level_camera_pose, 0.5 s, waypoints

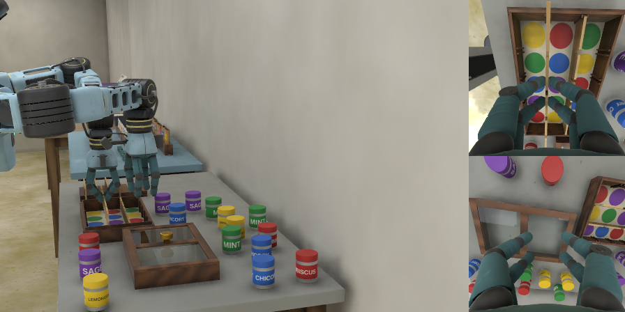R -219 341 1374, 0 100 0, -41 0 91, 41, tips 19 -29 131, 19 29 131, -19 29 131, -19 -29 131. L -364 421 1614, -1 100 2, 96 1 28, 0, tips 19 7 130, 19 -7 130, -19 -7 130, -19 7 130. Base. Camera 502, 0 19 98, 100 1 0
R445585593500600500459500591041t500500500i500500500m500500500r500500500 L409605653499600502596501528000t500500500i500500500m500500500r500500500 B500500500

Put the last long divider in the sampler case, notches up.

R445585593500600500459500591042 L409611654500600498596500528000t500487494i500520488m500520488r500480488
